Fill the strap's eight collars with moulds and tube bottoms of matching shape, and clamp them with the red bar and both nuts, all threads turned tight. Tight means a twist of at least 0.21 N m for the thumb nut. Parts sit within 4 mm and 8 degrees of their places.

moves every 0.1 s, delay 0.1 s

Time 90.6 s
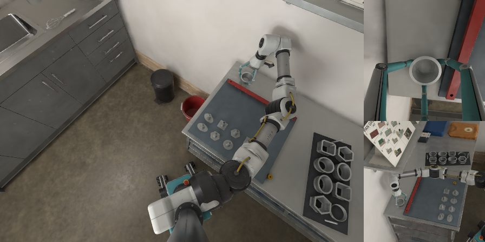C569 R608721414500600500415500448065t500463700i535520700m465520700e608658324

Rt500508497i487492496m514492496
Rm513493497
Rt500508499
hold
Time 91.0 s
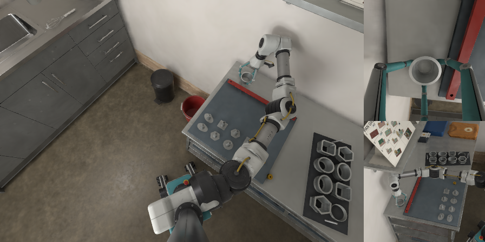C569 R608721414500600500415500448064t500463698i534519699m466519699e608658324

hold
R500486498i487494498
R500473498
R499459497
R499451495
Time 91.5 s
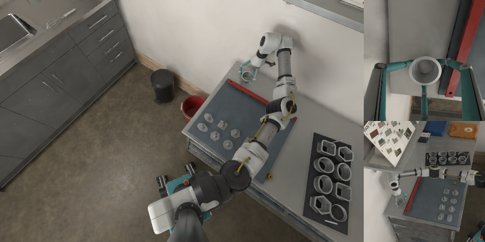C569 R608717414500600500415500448064t500463699i534520699m466519699e608657323

R500449489500501500500
R502451480
R506461463500502500500
R509472447
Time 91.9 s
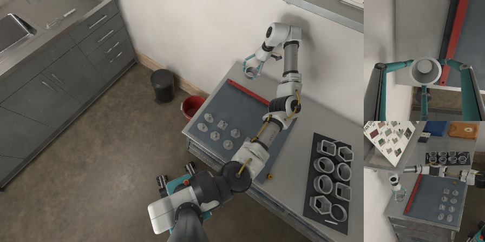C569 R609703411500600500414500449064t500463699i534520699m466519699e609652323

R512483434500502500500m513494497
R513491427
R513495424499502501500
R512498423499502501500
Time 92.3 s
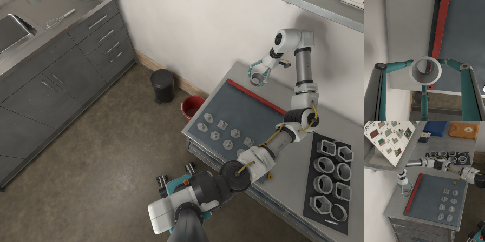C569 R613698392501600501413501450064t500463699i534520699m466520699e622652308

R512498422499503501500
R512498422e530482425
R512498423499502501500
R512499423499502501500
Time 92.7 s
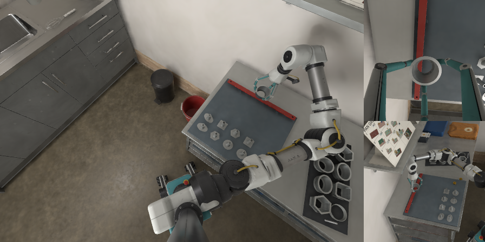C569 R617698369501600501412501452064t500464699i534520699m466520699e634646286

R512500423499502501500
R512499424499502501500e509489424
R512498428499502501500i486494497m514494498e504491429
R511499433499502501500e500495435
